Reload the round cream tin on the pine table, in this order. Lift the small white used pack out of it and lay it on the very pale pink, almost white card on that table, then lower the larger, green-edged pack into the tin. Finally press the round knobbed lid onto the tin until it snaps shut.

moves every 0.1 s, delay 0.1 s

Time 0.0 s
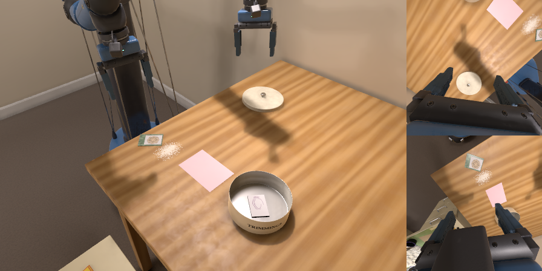C542 R451604410512599492589493544094e403572478 L539602458507599485405512530094e494562533

hold
R503500499500503500500 L503497498499500499500
R507500496500507499500 L508493494498499499500
R512499493499511498500 L513488489497499498500
R516499492499515498497 L518484485496499497500
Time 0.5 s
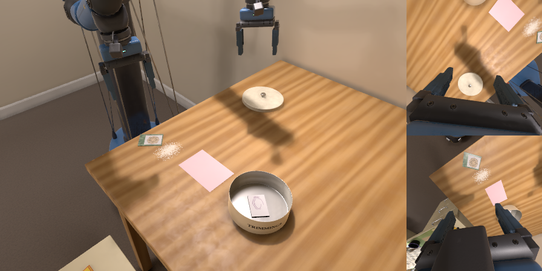C542 R453604409512599491592492538094e404571477 L541599456509598483405514529094e495562532

R518500491499518498500 L522481481496499496500
R519500489499519498495 L524479480495499496500
R519500490499518497500 L524478480494498496500
R519499490499518497500 L524478479494498495500
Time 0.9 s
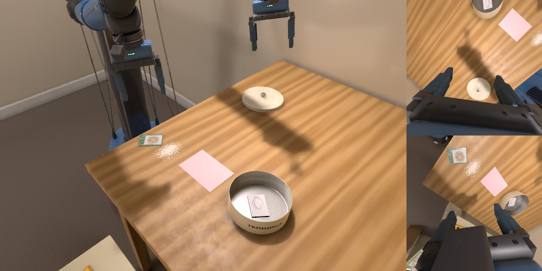C542 R461604404512598487599489511089e408570474 L551591447515596476406521526094e499557526

R518499490499518497500 L525477479494498495500
R519499490499518496500 L525477479494499496500
R519499490499519496500 L524478479494499496500
R519499490500519496496 L524478479494498496500
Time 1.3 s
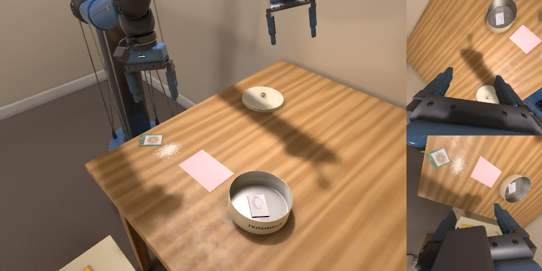C542 R470604400513598482597484483089e413568471 L562581438522592468407529522094e505550520

R519500490500518495500 L525477480494498496500
R518499490499518495495 L525477480494499495500
R518499491499518496500 L524477480494499495500
R519499491499518495500 L524477480494498496500
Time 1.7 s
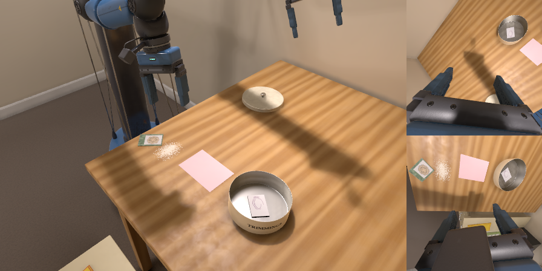C542 R478604395513597478587478457084e418565467 L573571428528588461409537517094e511541515

R519499490499518495500 L523478481494498496500
R519499490500517495497 L520481483495499496500
R519499490499517494500 L516485486496499497500
R518499490499518494500 L511488490497499498500
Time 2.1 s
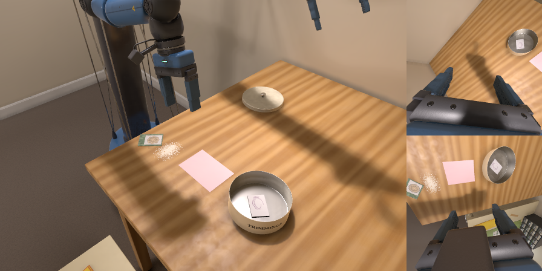C542 R487604391514595473570471435081e424561464 L583562420534582455411543511094e516531510

R518499490500518494500 L506493495498500499500
R519499490500518494500 L502497499
R519499490499517494500
R519499490499517493496
